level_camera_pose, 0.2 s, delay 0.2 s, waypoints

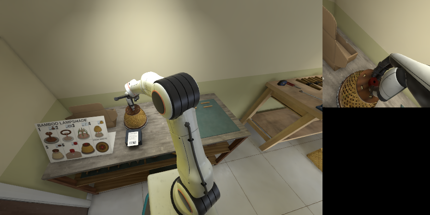R -240 625 634, -1 100 -1, -43 1 90, 27, tips 22 39 176, 34 87 178, 9 87 178, -14 59 81, -31 59 73. Base. Camera 822, 0 71 71, 100 0 0
R440656409499600499457501590027t500500500i500500500m500500500r500500500l500500500 B500500500

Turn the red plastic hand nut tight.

R440656408500600499471501596013t502526493i497486496m499485494r500502499l500501499
